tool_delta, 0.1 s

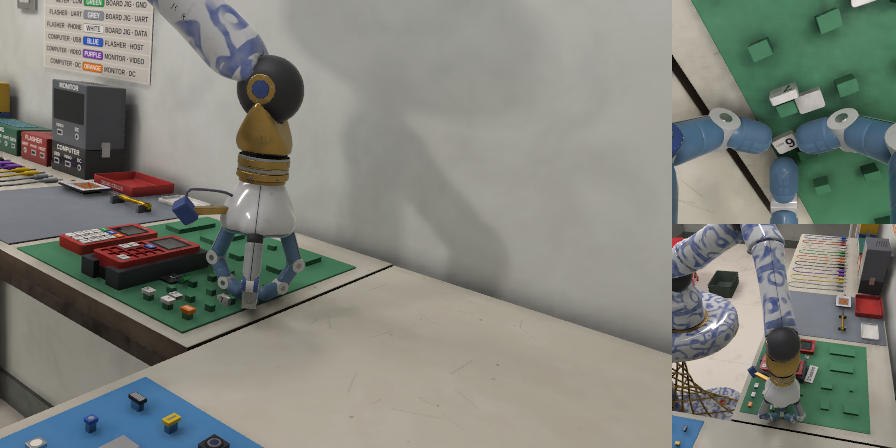R -69 267 629, 1 100 -1, -7 1 100, 18, tips 0 -17 133, 15 8 132, -15 8 133. Base. Camera 1122, 3 24 97, 99 -13 0

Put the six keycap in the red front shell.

R500500500500500500491t500505500i496498500m505497500 B500500500
